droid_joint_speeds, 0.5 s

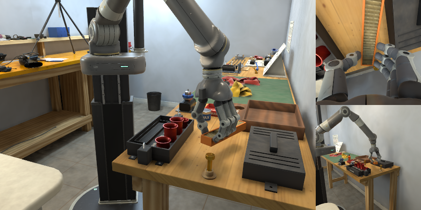R joints -29 47 14 92 -28 44 -3, 539 398 109, 7 6 -100, 73 68 9, 38, tips 0 -32 176, 30 30 178, 0 29 178, -30 28 178. Torso joints 905. Base. Camera 1283 177 440, -95 5 -30, 6 100 0

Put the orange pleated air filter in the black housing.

[-0.25, -0.30, -0.28, 0.35, 0.23, -0.07, 0.97, 0.85, 0.000, 0.000, 0.000, 0.000, 0.000, 0.000, 0.000, 0.000, 0.000, 0.000, 0.000, 0.000, 0.000, 0.000, 0.000, 0.000]
